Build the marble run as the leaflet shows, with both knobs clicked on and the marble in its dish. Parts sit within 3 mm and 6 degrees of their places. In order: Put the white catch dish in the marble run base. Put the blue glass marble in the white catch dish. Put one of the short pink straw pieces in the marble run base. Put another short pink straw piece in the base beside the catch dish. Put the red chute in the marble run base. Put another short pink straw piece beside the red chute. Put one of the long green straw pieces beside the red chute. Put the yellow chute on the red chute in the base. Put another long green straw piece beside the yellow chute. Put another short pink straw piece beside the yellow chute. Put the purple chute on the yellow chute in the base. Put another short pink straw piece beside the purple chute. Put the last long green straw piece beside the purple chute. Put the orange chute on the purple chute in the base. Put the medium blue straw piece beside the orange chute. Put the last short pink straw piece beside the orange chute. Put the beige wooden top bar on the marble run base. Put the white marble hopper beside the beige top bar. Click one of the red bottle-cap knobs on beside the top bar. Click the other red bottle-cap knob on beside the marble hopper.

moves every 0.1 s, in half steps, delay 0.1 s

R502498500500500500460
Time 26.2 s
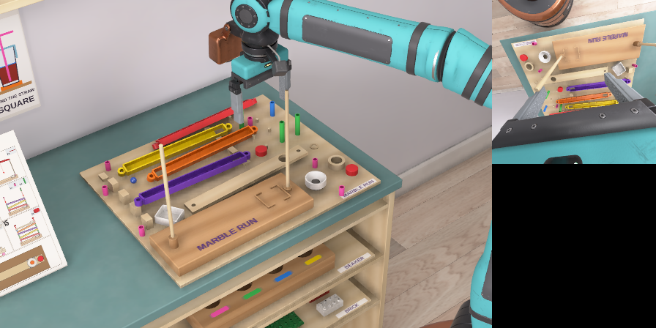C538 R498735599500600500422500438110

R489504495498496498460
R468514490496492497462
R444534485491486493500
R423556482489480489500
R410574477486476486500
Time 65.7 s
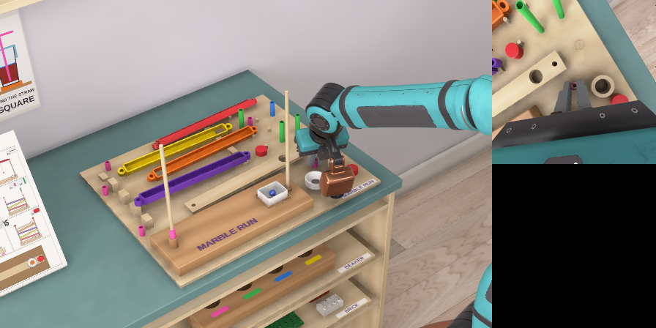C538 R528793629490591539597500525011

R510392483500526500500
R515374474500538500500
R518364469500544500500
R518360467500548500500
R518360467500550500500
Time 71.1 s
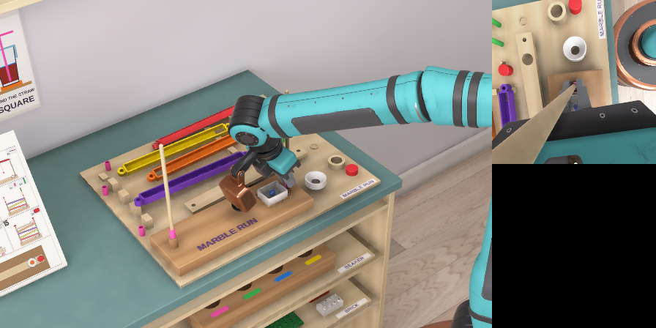C538 R511786602532591527565500424011

hold
R502498500
hold
R502484500
R502458500
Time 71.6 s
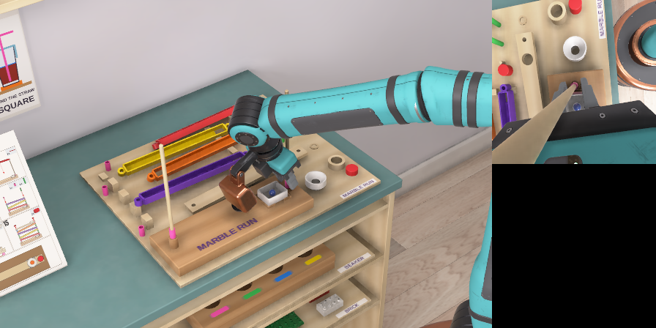C538 R511786602532591527565500424026

R502428500
R502404500
R502388498
R502382498
R497384492
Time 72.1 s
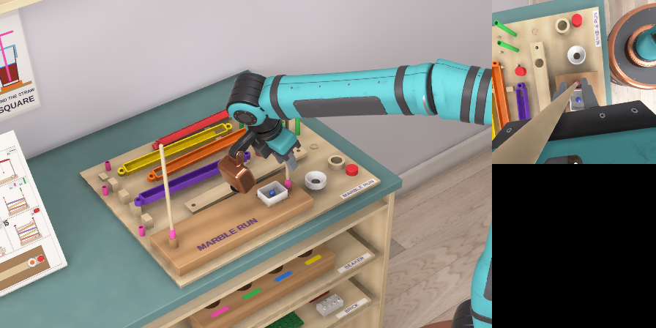C538 R511771602531591527565500424026

R485392480
R469408476498500500500
R453430482496500503500
R434454503493502507500
R413476530489502509500
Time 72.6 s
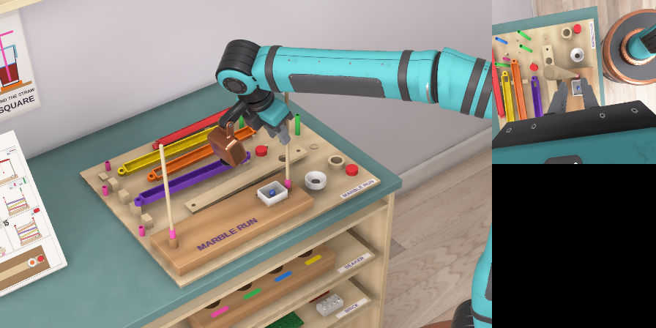C538 R506753599531592526565500424026

R401498557488502514489
R400516580486502514500
R412532596484502516500
R429544608484502516500
R445554616484502518500
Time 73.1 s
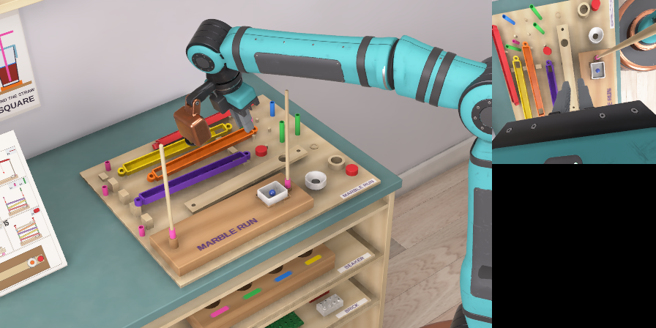C538 R486755614522596515564498423015

R455560619484502518500
R459562620486502518500
R460564622486502518500
R460562622486502518500
R460562622486502518500
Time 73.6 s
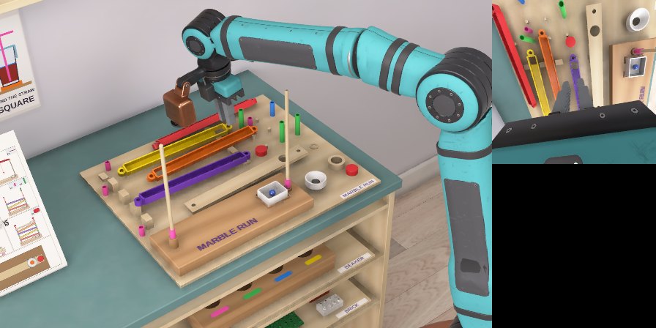C538 R477767637511599505563497422015

R460562622486502518500
R459562620486502516500
R459560620486504516500
R459558616486504516500
R463548606488502516500
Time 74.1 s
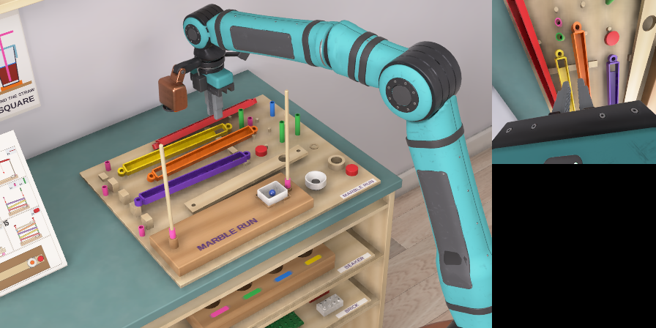C538 R469780661500600494561495421015

R467534587490502513500
R476516560
R486506534
R494500515498500502500
hold
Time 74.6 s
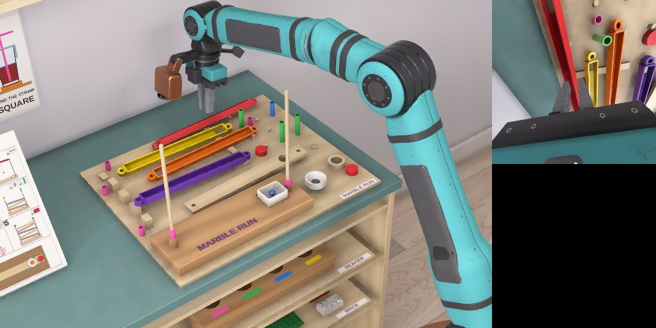C538 R464784673494599489561495421015

hold
hold
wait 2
R501512496
R503524496
R503534496500500502500
